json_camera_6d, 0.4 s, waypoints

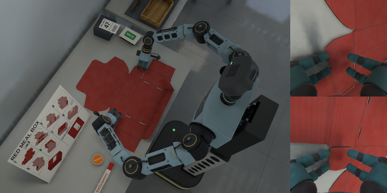R -21 -169 1781, -21 74 64, -16 62 -77, 33, tips 19 -25 109, 19 25 110, -19 25 110, -19 -28 112. L -181 135 1639, 17 0 98, 58 -81 -10, 37, tips 19 25 110, 19 -28 112, -19 -25 109, -19 25 110. Base. Camera 1594, 11 -37 -92
{"right": {"position": [-0.021, -0.169, 1.781], "rotation": [0.965, 0.264, 0.006, -0.164, 0.619, -0.768], "gripper": 0.033, "thumb": [0.019, -0.025, 0.109], "index": [0.019, 0.025, 0.110], "middle": [-0.019, 0.025, 0.110], "ring": [-0.019, -0.028, 0.112]}, "left": {"position": [-0.181, 0.135, 1.639], "rotation": [-0.798, -0.585, 0.143, 0.576, -0.811, -0.100], "gripper": 0.037, "thumb": [0.019, 0.025, 0.110], "index": [0.019, -0.028, 0.112], "middle": [-0.019, -0.025, 0.109], "ring": [-0.019, 0.025, 0.110]}, "base": [0.000, 0.000, 0.000]}

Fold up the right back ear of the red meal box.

{"right": {"position": [-0.025, -0.166, 1.740], "rotation": [0.968, 0.252, 0.012, -0.137, 0.563, -0.815], "gripper": 0.034, "thumb": [0.019, -0.025, 0.109], "index": [0.019, 0.025, 0.110], "middle": [-0.019, 0.026, 0.110], "ring": [-0.019, -0.023, 0.108]}, "left": {"position": [-0.167, 0.106, 1.613], "rotation": [-0.792, -0.594, 0.143, 0.571, -0.803, -0.172], "gripper": 0.032, "thumb": [0.019, 0.025, 0.110], "index": [0.019, -0.023, 0.108], "middle": [-0.019, -0.024, 0.109], "ring": [-0.019, 0.025, 0.109]}, "base": [0.000, 0.000, 0.000]}
